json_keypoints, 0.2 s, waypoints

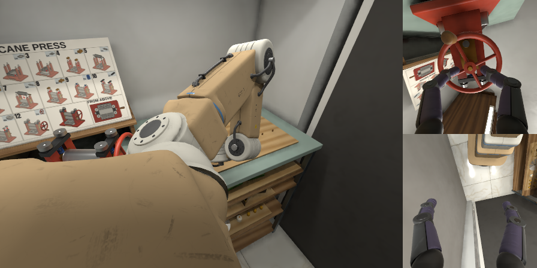R 347 -216 298, 0 0 -100, 0 100 0, 126, tips 0 -74 146, 0 74 147. L -73 476 131, -98 15 -11, -16 -98 14, 40, tips 0 29 146, 0 -28 147. Base. Head 80 36. Camera 46 87 479, 14 79 -59, 99 -17 0
{"right": {"points": [347.2, -215.7, 418.1, 347.0, -288.7, 298.0, 347.1, -142.6, 298.2], "thumb": [0.0, -74.4, 146.1], "index": [0.0, 73.7, 146.7]}, "left": {"points": [44.7, 458.2, 143.5, -78.1, 446.4, 135.1, -68.5, 505.1, 126.7], "thumb": [0.0, 28.6, 145.8], "index": [0.0, -28.1, 146.6]}, "base": [0.0, 0.0, 0.000], "head": [1.399, 0.632]}

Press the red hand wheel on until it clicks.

{"right": {"points": [347.1, -215.7, 418.1, 347.0, -288.6, 298.0, 347.1, -142.5, 298.2]}, "left": {"points": [46.0, 460.6, 142.2, -77.0, 447.8, 140.9, -68.0, 503.2, 120.3], "thumb": [0.0, 28.5, 145.8], "index": [0.0, -27.9, 146.7]}}
